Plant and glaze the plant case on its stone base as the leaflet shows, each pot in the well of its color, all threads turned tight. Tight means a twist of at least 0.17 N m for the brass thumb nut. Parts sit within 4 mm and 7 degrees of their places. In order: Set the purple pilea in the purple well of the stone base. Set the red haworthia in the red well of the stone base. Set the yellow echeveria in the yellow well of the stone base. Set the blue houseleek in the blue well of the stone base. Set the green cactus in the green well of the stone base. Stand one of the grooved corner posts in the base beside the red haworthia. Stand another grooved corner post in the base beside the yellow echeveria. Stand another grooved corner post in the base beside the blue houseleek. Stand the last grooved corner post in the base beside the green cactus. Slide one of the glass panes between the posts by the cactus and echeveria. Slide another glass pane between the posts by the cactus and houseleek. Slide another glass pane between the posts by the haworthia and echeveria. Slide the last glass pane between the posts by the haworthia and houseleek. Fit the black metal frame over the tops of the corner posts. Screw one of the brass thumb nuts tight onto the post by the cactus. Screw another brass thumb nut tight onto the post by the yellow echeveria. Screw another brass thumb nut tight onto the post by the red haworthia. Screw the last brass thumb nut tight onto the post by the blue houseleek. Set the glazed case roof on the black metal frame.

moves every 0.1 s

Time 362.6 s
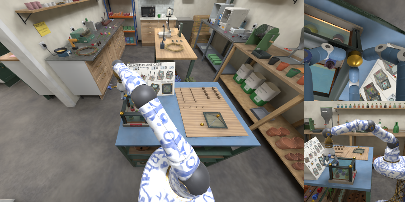C549 R450642384499600501502499600030t500477633i520511633m480511633e493571315 E500549

R500500500500444500500
R500499500500444501500
R500499499500444501500
R500500500501443500500
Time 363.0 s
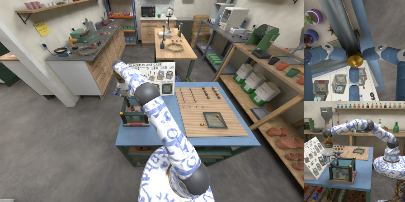C549 R450642384499600500427499568030t500477633i520512633m480511633e496571317 E500549

R500500500501443500500
R500499500500443500500
R501499500500443500500
R500500500501443500500
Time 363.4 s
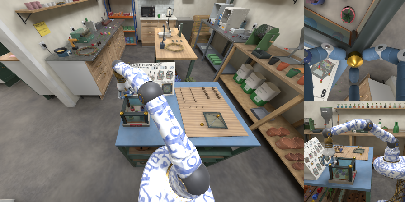C549 R450642384499600500400499501030t500477633i520512633m480511633e499571319 E500549

R500500500501443500500
R500499500500444500500e503501503
R501500500500444500500
R500500500501443500500
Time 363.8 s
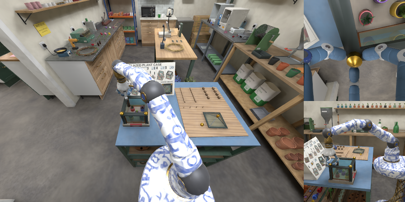C549 R450642384499600500433499425030t500477633i520512633m480511633e501571320 E500549

R500500500501443500500
R500500500500444500500
R500500500500443500500
R500499500501447500500
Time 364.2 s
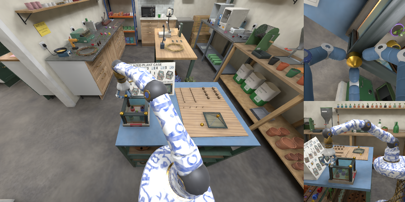C549 R450642384499600500522500402030t500477633i520512633m480511633e504572323 E500549

R500499499501467500500
R500499499500488500500
hold
hold
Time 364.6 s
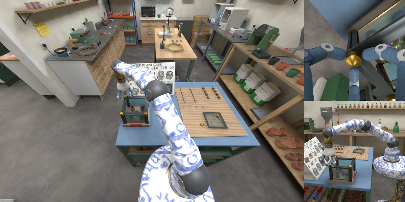C549 R450642384499600500541501409030t500477633i520512633m480511633e505572323 E500549

R500500500500502500500t500503500i497498500m503499500
R500500500500503500500t500505500i496497500m505498500
R500500500500504500500t500505500i496497500
R500500500500508500500t500504500i495497500m505497500
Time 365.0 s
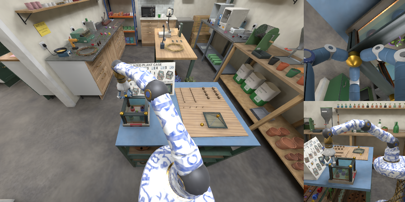C549 R450642384499600500536501407023t500481633i517509633m483510633e505572323 E500549

R500500500500526500500t500499500i498499500m500500499
R501500500500546500500t500502498i495498497m505497497
R501500500500555500500t500506496i491495493m509494493
R500500500499556500500t500509494i487494490m513491490
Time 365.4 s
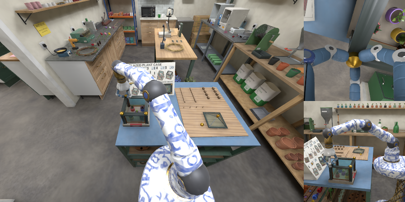C549 R450642384499600501470500404020t500482632i515507632m485510632e503571322 E500549

R500499500499556500500i488494492m512491491
R500499501500557500500t500507496i488495492
R500498501500557500500
R501498501500557500500m511491492
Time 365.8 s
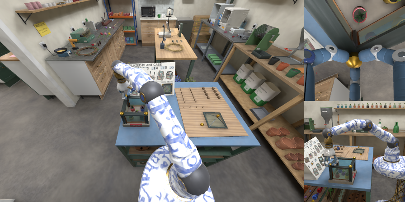C549 R450642384499600500409499459019t500482631i515507632m485510632e500571320 E500549

R501499501500556500500
R501499500500556500500
R501499500500557500500
R501499501499556500500
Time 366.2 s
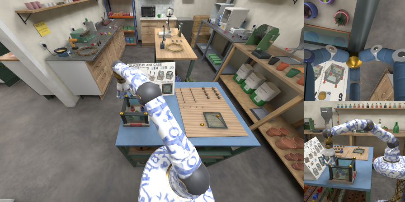C549 R450642384499600501408499540019t500482631i515508632m485510632e498571318 E500549

R502499501499557500500
R502499500500557500500
R502499500500557500500
R502499500500556500500e491501493
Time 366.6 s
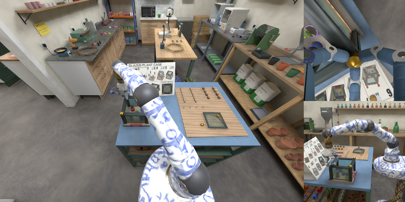C549 R450642384499600500469499595019t500482632i515507632m486510632e495571316 E500549

R502499500500556500500
R502499499500557500500i487496492m510490492
R502499499499556500500
R502499499499556500500
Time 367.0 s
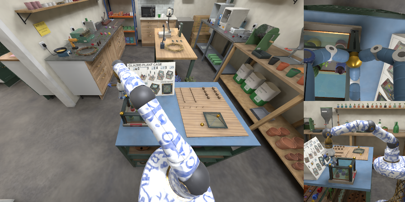C549 R450642384498600500541500591019t500482632i515507632m485509632e492572314 E500549

R502499499500556499500
R502499499500557499500
R502499499499557500500
R502499499499556500500
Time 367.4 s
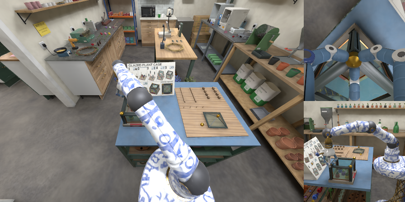C549 R450642384498600500598502520019t500482632i515507632m485509632e489573312 E500549

R501499499499557500500
R501499498500557499500
R501499498500557499500
R501499499499553499500
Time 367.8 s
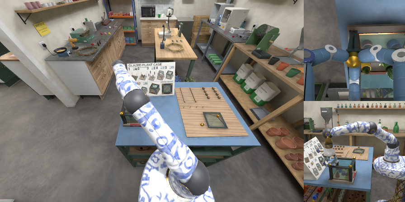C549 R450642384499600501586501449019t500481632i514507632m485508632e487574311 E500549

R501499499499533500500
R500499499500512500500
Rt500506497i490498494m509492493
Rt500505497i492499495m507493494
Rt500504498i494499496m505495496
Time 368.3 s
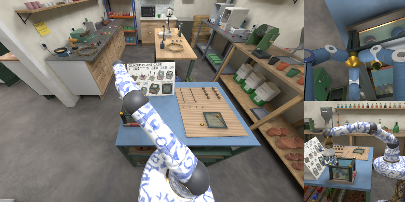C549 R450642384499600501567501426019t500481632i514507632m484508632e486574310 E500549

R500499499500498500500t500501499i498499499m502498499
R500499500500492500500t500499500i501500500m500501500
R500499500500473500500t500499500m499501500
R501499500500454500500t500498500i502501500m499501500
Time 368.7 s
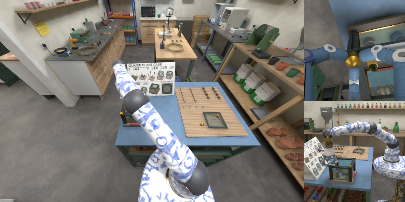C549 R450642384499600500580501440022t500480632i515508633m483509633e486574311 E500549

R501499500501446500500t500498500m498501500
R500499500501444500500t500496500i503502500m497502500
R500499500500443500500e504499502
R500500500500443501500t500499500
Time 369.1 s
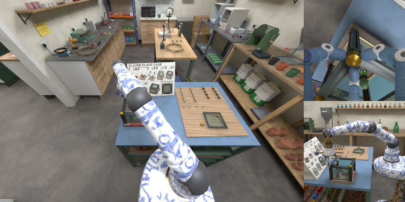C549 R450642384499600501600501507027t500477632i518509633m481510633e489573312 E500549

R500500500500443501500i502501500
R500500500501443500500i502501500
R500499500501443500500
R500499499500444500500i501501500
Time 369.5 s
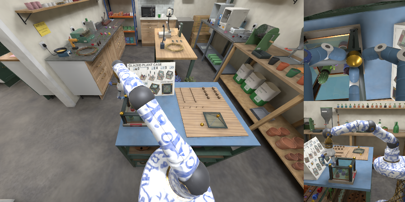C549 R450642384499600501551500586031t500477632i520511633m480511633e492572314 E500549

R501499500500444500500
R500500500500443500500
R500500500500444501500
R500500500500444501500
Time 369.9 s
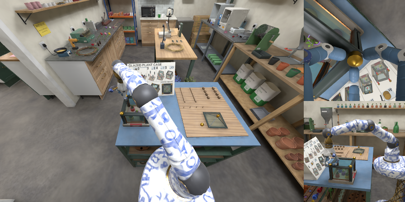C549 R450642384499600500470499595031t500477632i520511633m480511633e495571316 E500549

R500500500501444500500
R500499500501443500500
R500499500500443500500
R501499500500443500500
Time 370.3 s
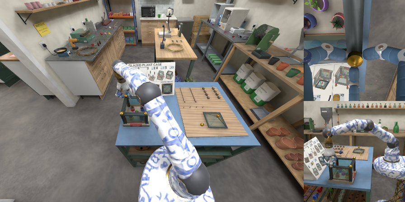C549 R450642384499600500409499541031t500477632i520511633m480511633e498571318 E500549

R501500500501443500500
R500500500501443500500
R500500500500444500500e503502503
R500500500500444500500
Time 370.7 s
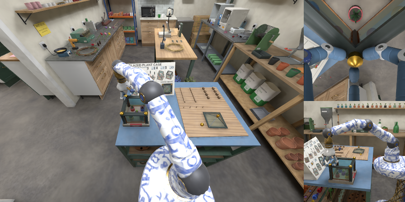C549 R450642384499600500409499459031t500477632i520511633m480511633e500571319 E500549

R500499500501443500500
R501499500501443500500
R500500500500443500500
R500500500500444500500
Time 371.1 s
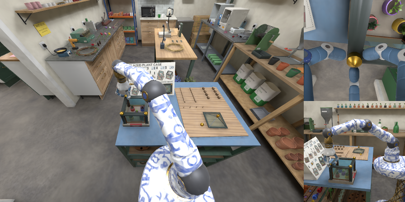C549 R450642384499600500471500404031t500477632i520511633m480511633e503571321 E500549

R500500500501444500500
R500499499501447500500
R500499500500467500500
R500500500500488500500
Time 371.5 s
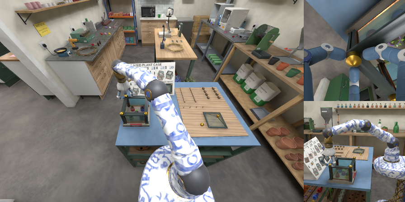C549 R450642384499600500539501408031t500477632i520511633m480511633e505572323 E500549

hold
hold
R500499500500502500500t500503501i497499500m503499500
R500499500500503500500t500505501i495498500m505498500
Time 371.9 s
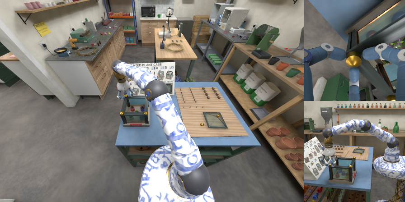C549 R450642384499600501540501408030t500477632i520511633m480511633e505572323 E500549

R500499499500504500500
R500500499500508500500t500504500i496497500m505497500
R500500500500526500500t500499499i496497500m500500499
R500500500499546500500t500500499i499499500m502499499
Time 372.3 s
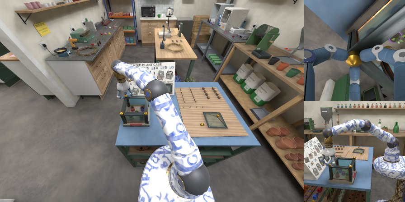C549 R450642384499600501521501402022t500480633i516509633m484510634e504572323 E500549

R500500500499555500500t500505496i493497495m508495494
R500500500500557500500t500511494i487494490m514491490
R500500500500557500500t500513492i482491486m518487486
R501499500500556500500i483492487
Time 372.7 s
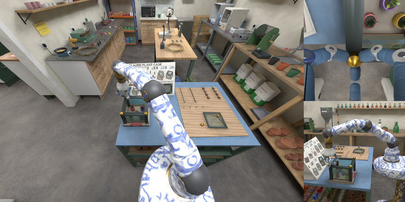C549 R450642384499600501442500418019t500482632i515508632m485510632e502571321 E500549

R501498500500556500500t500511493m516488487
R501498500499557500500
R501498500499556500500
R501498500500557500500
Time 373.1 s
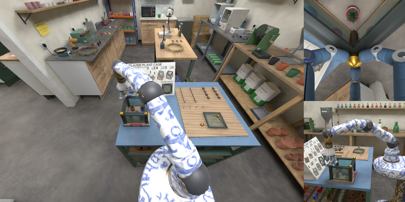C549 R450642384499600500401499488019t500482631i515508632m486510632e499571319 E500549

R501498500500557500500
R502498500500556500500
R502498500500556500500
R502498500500557500500t500511494i483492487m515487487
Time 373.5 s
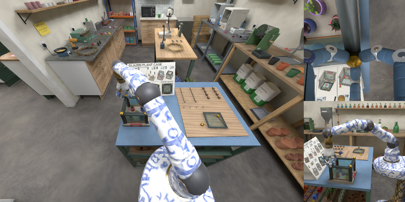C549 R450642384499600501425499566019t500482631i515508632m486510632e497571317 E500549

R502499500500557501500e492500494
R502499500500557500500
R502499500499556500500
R503499500499556500500
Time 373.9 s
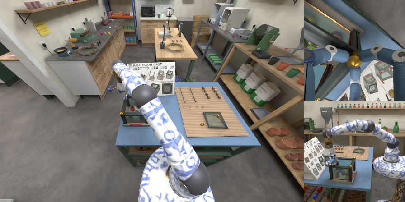C549 R450642384499600500490500599019t500482632i515508632m486510632e493571315 E500549

R503499499500557500500
R503499499500557499500
R502499499500557500500i482493486m514486487
R502499499500557500500
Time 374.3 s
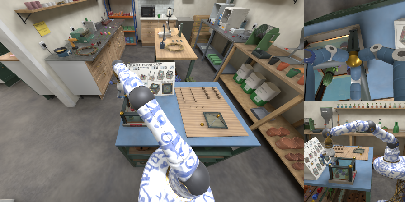C549 R450642384499600501575501566019t500482632i516506632m487511632e491572313 E500549

R502499499499557500500i480496486m513485487
R502499499499554499500
R500499500500488500500t500512492i479499487m511483488
R500499500t500513491i480499487m509481488
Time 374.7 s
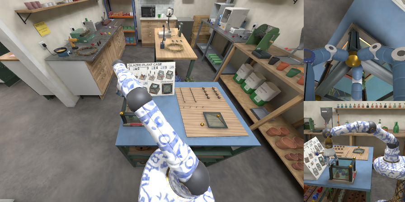C549 R450642384499600501596501527019t500481633i515506631m487511632e490573313 E500549

hold
Ri483496488
hold
R500499498500502500500
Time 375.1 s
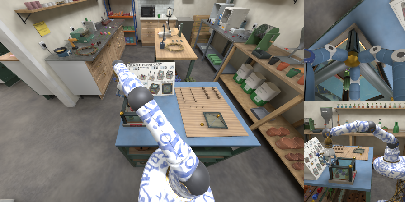C549 R450642384499600501592501540019t500481633i513507631m486509632e490573313 E500549

R500499497500509500500
R499498497500515500500
R499498496500518500500
R499497496500519501500
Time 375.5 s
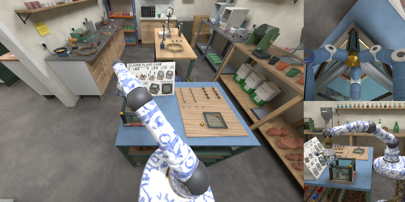C549 R450642384499600501598501522019t500481633i514506631m487511632e489572312 E500549

R499497496500519501500i483497489m511481487
R500499499500500500500
hold
R500499499t500514490i482499489m509479487
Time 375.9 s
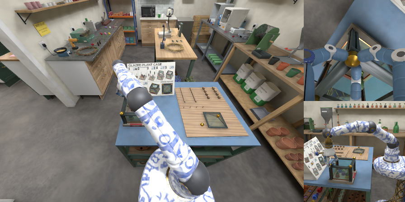C549 R450642384499600501599501515019t500481633i514506631m487511632e489573312 E500549

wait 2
Rt500513491i484497490m510481487
Rt500507496i492499496m506492495
R500498499t500499500i500499500m501500500
Ri501500500m499500500
R500497499t500498500i501501500m498501500
Rt500498499i501502499m497500499
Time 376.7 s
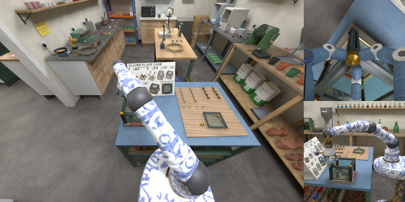C549 R450641384499600501599501515023t500478634i517506632m487512633e489572312 E500549

R500497499t500497499i502502499m497501499
R501491499500499500500t500494499i506505500m492502500
R503483499500498500500t500497499i506505500
R511479497500495500500i504504501m494501501
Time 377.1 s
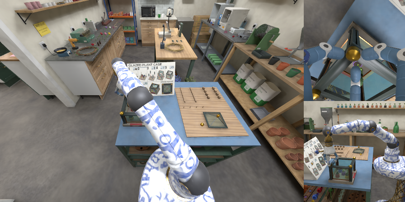C549 R450638384499600501599501516031t500474633i520510632m482513632e490571312 E500549

R522480493500492500500m497500500
R536487489500489500500
R546495485500486500500
R550502484500484500500
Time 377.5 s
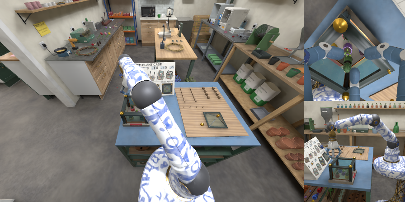C549 R465632380498600501595501532036t500474632i522512632m478513633e498558305 E500549

R550506484500482499500
R550508484500481499500
R550509484499480499500
R550510484499479499500
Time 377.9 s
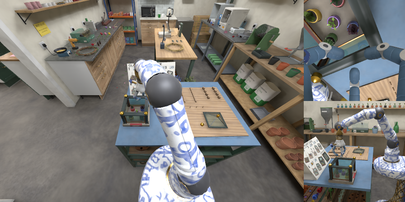C549 R484635374498600501584501554036t500474632i522512632m477513633e509547298 E500549

R550510485500479499500
R550510485500478500500
R550509485500478500500
R550509485500478499500
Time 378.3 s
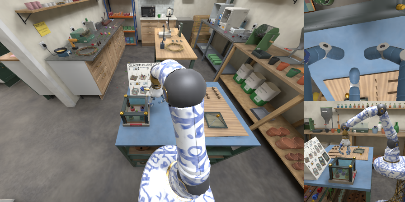C549 R508640367498600501560500580036t500474632i522512632m477513633e520542294 E500549

R550510485499477499500
R550510485499476499500
R550510485500477500500
R550509484500477500500
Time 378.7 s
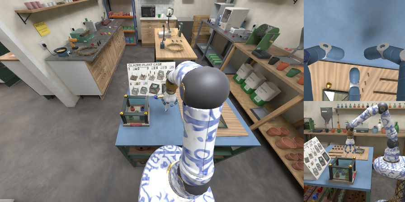C549 R530644361499600501529500596036t500474632i522512632m477513633e529539290 E500549

R550510484500477500500
R549510485500478499500
R550510485500478499500
R550510485500479500500
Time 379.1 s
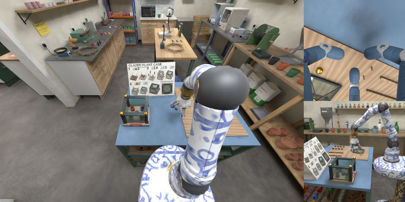C549 R552649354499600501496499600036t500474632i522512632m477513633e537538290 E500549

R550510485500480500500
R549510485500481499500
R549510485500481499500
R549509486500483499500
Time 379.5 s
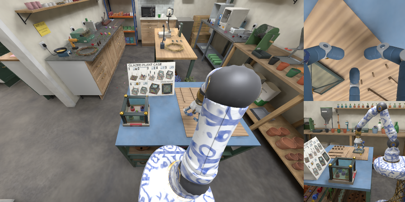C549 R571653348499600500471499596036t500474632i522512632m477513633e544539292 E500549

R548510486500485500500
R541511488500487500500e516507512
R533513490500490499500
R520513494500494499500
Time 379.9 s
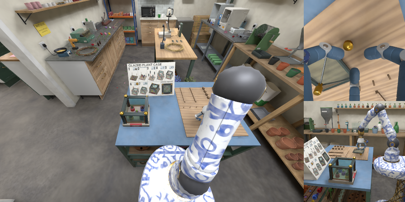C549 R592658342499600500450499586036t500474632i522512632m477513633e552542297 E500549

R508513497500497499500
R501508499
hold
hold
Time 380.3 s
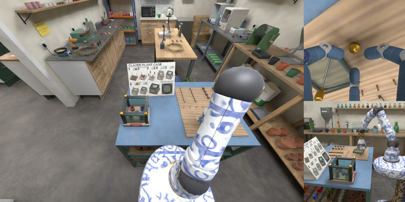C549 R594662342500600500447500585036t500474632i522512632m477513633e553543299 E500549

hold
R501508503
R502517506
R502524505
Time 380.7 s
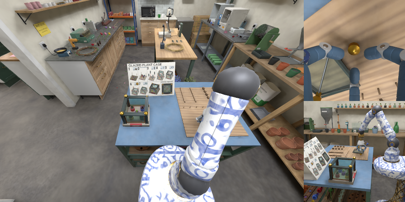C549 R595667343500600500447500585036t500474632i522512632m477513633e554545301 E500549

R501527502
R500523500
R500516500
R500508500
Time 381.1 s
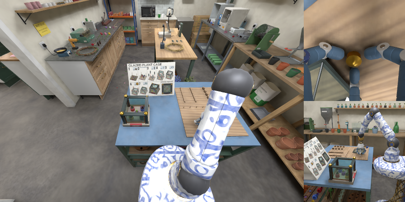C549 R595676343500600500448500585036t500474632i522512632m477513633e558550307 E500549

hold
R500500500
hold
Rt500503500i498499500m502498500
Rt500506500i496498500m504497500
Ri496498500
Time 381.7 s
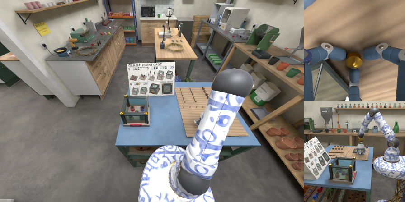C549 R595676343500600500447500585030t500478632i520511632m480512632e558550307 E500549

Ri496498500m504498500
Rt500503500i496498500m504498500
Ri496498500m504498500
Rt500503500i496498500m504498500
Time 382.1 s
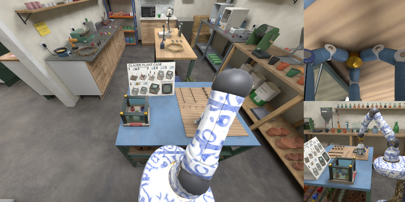C549 R595676343500600500447500585023t500481632i517509633m483510633e558550307 E500549

Rt500499500i499500500m501500500
Rt500501499i497498498m503498498
Rt500504497i493496495m507496495
R500499500t500506496i491495494m509495494
R500494500
R499487500500499500500
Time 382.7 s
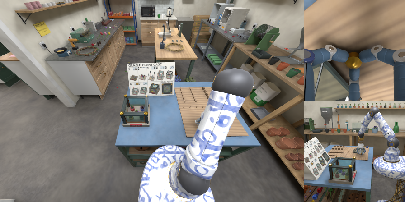C549 R595674343500600500447500585019t500482631i515508632m485509632e558549307 E500549

R493479502500495500500
R485473506500491500500m507496495
R472474511500485500500
R461477516500480500500
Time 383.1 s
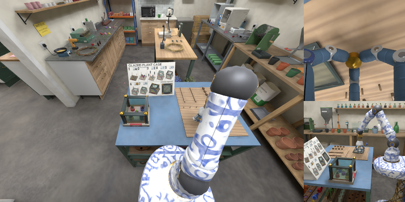C549 R588665346500600500436500577019t500482631i515508632m485509632e552544301 E500549

R454481519500477501500
R452483520500474501500
R452484520500472501500
R452484520500471500500
